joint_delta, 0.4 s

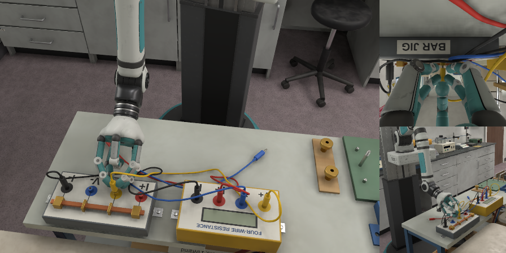R joints 9 63 109 -23 -55 -32, 706 -16 74, 87 20 -45, 23 65 72, 23, tips 0 -26 146, 23 -6 146, 6 9 145, 12 -17 93, -11 -3 145. Torso joints 786. Base. Camera 1047 287 739, -63 -22 -75, -34 94 1

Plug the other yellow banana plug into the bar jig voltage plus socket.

R499503499502502498507t500500500i502497501m508509499r500500500l489496500 B500500500
